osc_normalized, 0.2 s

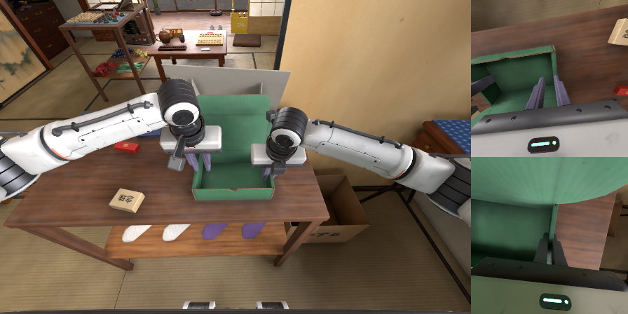R 482 -103 783, 22 0 -97, 2 -100 0, 9. L 478 98 841, 23 1 -97, -2 100 1, 24. Base. Head 0 50. Camera 147 0 1276, 64 0 -77, 0 -100 0

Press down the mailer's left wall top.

[0.000, 0.000, 0.000, 0.000, 0.000, 0.000, 0.90, -0.004, 0.015, 0.107, -0.060, -0.012, 0.112, 0.06, 0.000, 0.000, 0.000, 0.000, 0.000]
